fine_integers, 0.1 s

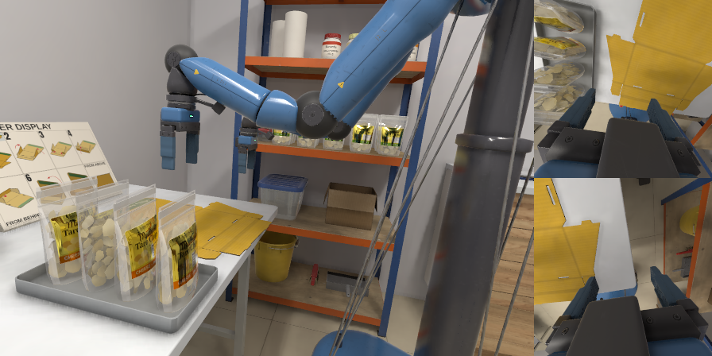R 573 -217 890, 0 0 -100, 0 -100 0, 94. L 600 216 969, 0 0 -100, 0 -100 0, 94. Base. Camera 235 842 1092, 23 -95 -21, -97 -25 8
57252,-21710,88999,-31411,1,4,9400,60001,21601,96949,-31409,0,8,9400,0,0,0

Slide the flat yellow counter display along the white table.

57276,-21710,88563,-31417,1,4,9400,59972,21685,96511,-31415,0,6,9400,-6,8,1
